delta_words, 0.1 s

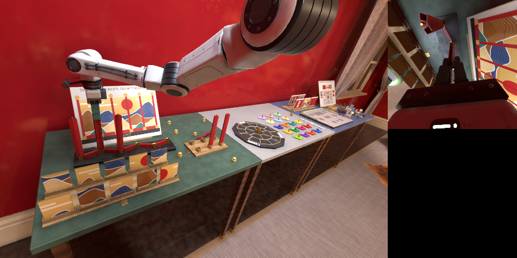R -372 364 695, 0 100 -1, -46 0 89, 15. Base. Camera 570, 6 47 88, 99 -13 0

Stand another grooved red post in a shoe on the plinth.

R down 2 close 15
